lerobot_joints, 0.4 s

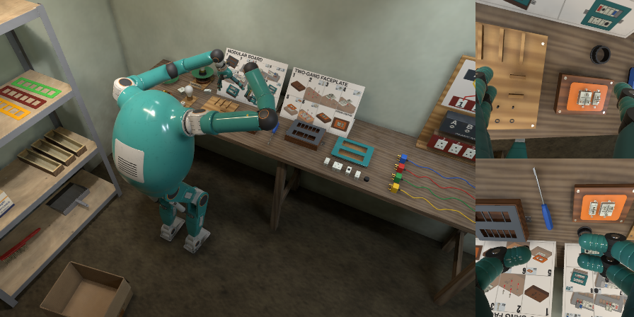R joints 90 106 -49 126 100 -90 -47, 408 -358 1083, 29 -9 -95, -5 99 -11, 45, tips 0 -32 130, 12 31 130, -12 30 131. L joints 97 17 -45 80 61 -101 172, 531 -104 1007, 26 -19 -95, 14 -96 23, 126, tips 0 75 145, 12 -74 147, -12 -74 147. Torso joints 446. Base. Camera -862 -985 2171, 58 35 -73, 51 -86 0
{"right_j1.pos": 89.9, "right_j2.pos": 105.5, "right_j3.pos": -48.8, "right_j4.pos": 125.9, "right_j5.pos": 100.2, "right_j6.pos": -90.3, "right_j7.pos": -47.2, "right_grip.pos": 36, "right_thumb_x.pos": 0.0, "right_thumb_y.pos": -31.9, "right_thumb_z.pos": 129.7, "right_index_x.pos": 11.5, "right_index_y.pos": 30.7, "right_index_z.pos": 130.4, "right_middle_x.pos": -11.5, "right_middle_y.pos": 30.3, "right_middle_z.pos": 130.9, "left_j1.pos": 97.1, "left_j2.pos": 16.7, "left_j3.pos": -45.0, "left_j4.pos": 80.0, "left_j5.pos": 61.2, "left_j6.pos": -100.8, "left_j7.pos": 172.1, "left_grip.pos": 100, "left_thumb_x.pos": 0.0, "left_thumb_y.pos": 75.0, "left_thumb_z.pos": 145.3, "left_index_x.pos": 11.5, "left_index_y.pos": -73.7, "left_index_z.pos": 146.9, "left_middle_x.pos": -11.5, "left_middle_y.pos": -73.7, "left_middle_z.pos": 146.9, "t1.pos": 445.5, "forward.pos": 0.0, "left.pos": 0.0, "turn_left.pos": 0.0}

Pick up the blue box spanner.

{"right_j1.pos": 89.8, "right_j2.pos": 105.9, "right_j3.pos": -48.9, "right_j4.pos": 125.9, "right_j5.pos": 100.3, "right_j6.pos": -90.0, "right_j7.pos": -47.6, "right_grip.pos": 36, "right_thumb_x.pos": 0.0, "right_thumb_y.pos": -31.8, "right_thumb_z.pos": 129.8, "right_index_x.pos": 11.5, "right_index_y.pos": 30.8, "right_index_z.pos": 130.3, "right_middle_x.pos": -11.5, "right_middle_y.pos": 30.6, "right_middle_z.pos": 131.0, "left_j1.pos": 97.2, "left_j2.pos": 16.5, "left_j3.pos": -45.1, "left_j4.pos": 79.8, "left_j5.pos": 61.2, "left_j6.pos": -100.9, "left_j7.pos": 172.2, "left_grip.pos": 100, "left_thumb_x.pos": 0.0, "left_thumb_y.pos": 75.1, "left_thumb_z.pos": 145.9, "left_index_x.pos": 11.5, "left_index_y.pos": -73.6, "left_index_z.pos": 147.0, "left_middle_x.pos": -11.5, "left_middle_y.pos": -73.6, "left_middle_z.pos": 147.0, "t1.pos": 445.5, "forward.pos": 1.7, "left.pos": -32.4, "turn_left.pos": 0.0}
